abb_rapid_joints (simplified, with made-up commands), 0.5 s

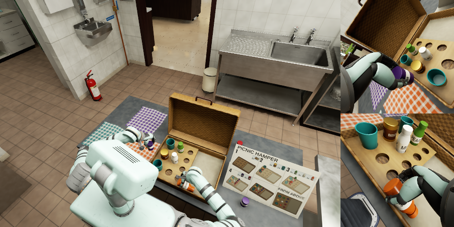R joints 30 32 -53 105 64 -81 75, 352 -42 855, -42 23 -88, 89 31 -34, 39, tips 13 9 105, 18 61 105, 4 61 105. L joints 29 51 -26 129 73 -102 70, 420 195 1033, 0 0 -100, -96 30 0, 30, tips 13 -17 104, 16 -59 105, 4 -60 106. Torso joints 349. Base. Camera -102 -247 1944, 63 34 -70, 44 -90 -5
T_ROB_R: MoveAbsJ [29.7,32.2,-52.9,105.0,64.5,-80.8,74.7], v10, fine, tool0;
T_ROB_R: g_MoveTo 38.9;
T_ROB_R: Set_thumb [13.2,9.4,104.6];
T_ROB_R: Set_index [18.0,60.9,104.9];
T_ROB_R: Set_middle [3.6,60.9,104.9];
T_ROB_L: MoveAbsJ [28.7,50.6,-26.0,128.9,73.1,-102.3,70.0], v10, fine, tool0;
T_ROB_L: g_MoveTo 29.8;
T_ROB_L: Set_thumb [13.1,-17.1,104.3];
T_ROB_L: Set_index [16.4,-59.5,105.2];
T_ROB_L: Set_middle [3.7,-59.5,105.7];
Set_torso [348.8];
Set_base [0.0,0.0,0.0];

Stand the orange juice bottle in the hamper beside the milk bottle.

T_ROB_R: MoveAbsJ [30.1,32.2,-52.8,105.0,65.2,-81.2,74.7], v10, fine, tool0;
T_ROB_R: g_MoveTo 47.6;
T_ROB_R: Set_thumb [13.0,4.2,104.6];
T_ROB_R: Set_index [18.0,64.6,105.0];
T_ROB_R: Set_middle [3.5,64.5,105.1];
T_ROB_L: MoveAbsJ [28.6,50.7,-26.0,129.0,73.1,-102.4,70.1], v10, fine, tool0;
T_ROB_L: g_MoveTo 14.5;
T_ROB_L: Set_thumb [13.6,-50.1,91.3];
T_ROB_L: Set_index [16.9,-37.5,97.2];
T_ROB_L: Set_middle [4.3,-47.4,100.9];
Set_base [0.0,-0.2,0.0];
